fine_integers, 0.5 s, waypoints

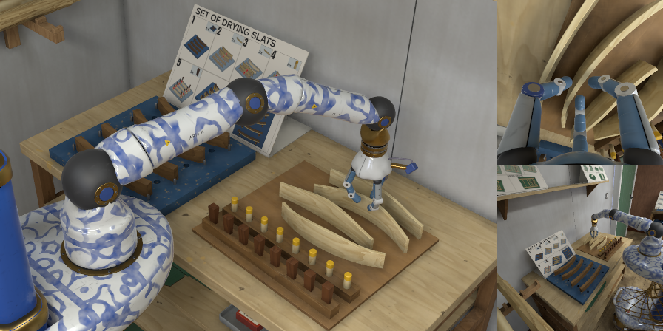R 674 -215 71, 4 1 -100, -100 4 -4, 30, tips 0 -23 147, 20 12 146, -20 11 146. Base. Camera -576 -957 1240, 59 53 -60, 68 -73 2
67406,-21534,7106,-21469,22424,-344,2961,0,-2287,14659,1973,1155,14619,-1974,1119,14620,0,0,0

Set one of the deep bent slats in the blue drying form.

67476,-21537,6655,-21561,22321,-372,2121,0,-1761,14658,1722,1004,14619,-1575,919,14620,-13,7,0
